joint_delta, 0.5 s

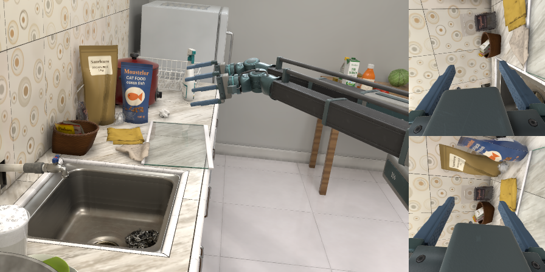R joints 49 173 181 67 -47 13, 772 -761 1050, 96 -8 -28, -28 -3 -96, 80. L joints -56 237 222 -70 -54 -9, 758 -562 1051, 96 -7 -28, -28 -3 -96, 80. Torso joints 630. Camera 650 937 1453, 3 -94 -35, -99 -6 9

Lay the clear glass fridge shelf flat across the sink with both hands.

R501500500510501492500 L500500500492501505500 T442
